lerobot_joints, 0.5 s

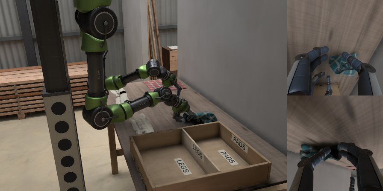R joints -18 -13 110 -23 -47 -110, 508 -70 58, 37 42 -83, -84 54 -10, 22, tips 0 -20 145, 12 19 146, -12 19 146. L joints -26 -4 117 -29 -67 -146, 508 89 119, 24 3 -97, 96 13 24, 34, tips 0 26 145, 12 -25 147, -12 -25 146. Torso joints 709. Base. Camera -19 -1272 685, 23 91 -35, 96 -26 -4
{"right_j1.pos": -18.5, "right_j2.pos": -12.5, "right_j3.pos": 110.4, "right_j4.pos": -23.1, "right_j5.pos": -46.6, "right_j6.pos": -109.9, "right_grip.pos": 18, "right_thumb_x.pos": 0.0, "right_thumb_y.pos": -20.2, "right_thumb_z.pos": 145.5, "right_index_x.pos": 11.5, "right_index_y.pos": 19.3, "right_index_z.pos": 146.2, "right_middle_x.pos": -11.5, "right_middle_y.pos": 18.7, "right_middle_z.pos": 146.4, "left_j1.pos": -25.8, "left_j2.pos": -4.4, "left_j3.pos": 116.8, "left_j4.pos": -29.0, "left_j5.pos": -66.6, "left_j6.pos": -146.4, "left_grip.pos": 27, "left_thumb_x.pos": 0.0, "left_thumb_y.pos": 26.1, "left_thumb_z.pos": 145.4, "left_index_x.pos": 11.5, "left_index_y.pos": -24.9, "left_index_z.pos": 146.6, "left_middle_x.pos": -11.5, "left_middle_y.pos": -24.8, "left_middle_z.pos": 146.4, "t1.pos": 709.2, "forward.pos": 0.0, "left.pos": 0.0, "turn_left.pos": 0.0}

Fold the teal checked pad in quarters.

{"right_j1.pos": -20.3, "right_j2.pos": -13.5, "right_j3.pos": 103.9, "right_j4.pos": -29.4, "right_j5.pos": -37.1, "right_j6.pos": -89.6, "right_grip.pos": 17, "right_thumb_x.pos": 0.0, "right_thumb_y.pos": -19.6, "right_thumb_z.pos": 145.2, "right_index_x.pos": 11.5, "right_index_y.pos": 19.4, "right_index_z.pos": 146.3, "right_middle_x.pos": -11.5, "right_middle_y.pos": 18.1, "right_middle_z.pos": 146.0, "left_j1.pos": -25.8, "left_j2.pos": -4.4, "left_j3.pos": 116.8, "left_j4.pos": -29.0, "left_j5.pos": -66.5, "left_j6.pos": -146.4, "left_grip.pos": 27, "left_thumb_x.pos": 0.0, "left_thumb_y.pos": 26.2, "left_thumb_z.pos": 145.4, "left_index_x.pos": 11.5, "left_index_y.pos": -25.0, "left_index_z.pos": 146.4, "left_middle_x.pos": -11.5, "left_middle_y.pos": -25.0, "left_middle_z.pos": 146.4, "t1.pos": 709.2, "forward.pos": 0.2, "left.pos": 0.0, "turn_left.pos": 0.0}
